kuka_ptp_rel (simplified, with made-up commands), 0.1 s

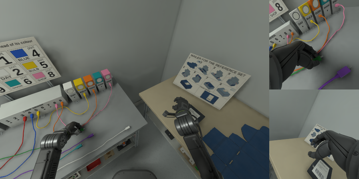R joints -11 20 -13 133 -24 -65 58, 465 -231 1015, 52 2 -85, 76 -48 45, 21, tips 13 22 104, 20 56 106, 5 57 105, -8 34 56, -18 33 50. L joints -25 15 17 120 19 -58 27, 372 337 870, 13 -23 -97, -88 -47 0, 8, tips 13 -28 104, 20 -48 105, 5 -48 105, -8 -35 48, -18 -34 43. Torso joints 844. Base. Head 0 48. Camera 130 0 1513, 67 0 -74, 0 -100 0

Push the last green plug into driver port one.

R: GRIP(21.4)
L: PTP_REL {A1 -0.04, A2 -0.09, A3 -0.06, A4 -0.10, A5 -0.08, A6 0.17, A7 -0.03}
L: GRIP(0.0)
